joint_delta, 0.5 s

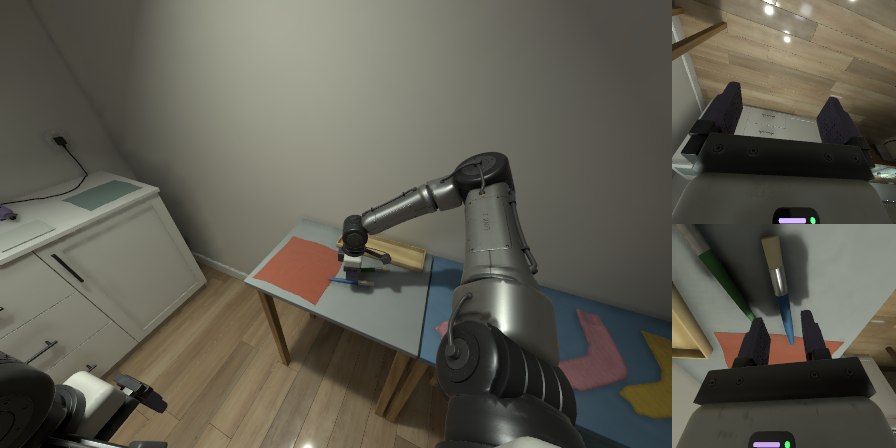R joints 26 106 -58 115 91 -56 4, 290 -566 862, -1 0 -100, -17 99 1, 40. L joints 100 12 -83 99 101 -97 88, 447 -37 1079, 0 0 -100, 0 100 0, 94. Torso joints 443. Base. Camera 187 -82 1445, 25 -75 -61, -95 -32 0

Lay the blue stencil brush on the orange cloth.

R477458479476450532528490 L500499500500500500500500 B500500500
